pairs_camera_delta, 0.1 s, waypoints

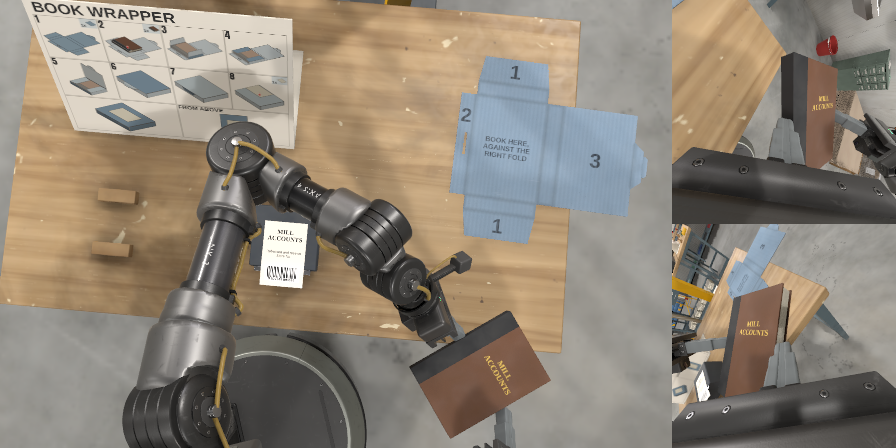R 273 315 1098, 13 -67 73, 69 60 42, 0. L 197 177 1110, 55 51 66, 17 71 -68, 0. Base. Camera 1270, 0 -8 -100

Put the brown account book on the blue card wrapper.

R: position x=-2 y=-2 z=-1 rotation rx=+0.5 ry=-0.1 rz=+0.2 grip=+1 | L: position x=+1 y=+2 z=-2 rotation rx=-0.5 ry=+0.3 rz=+0.8 | base forward=+18 left=+0 turn_left=+2.2
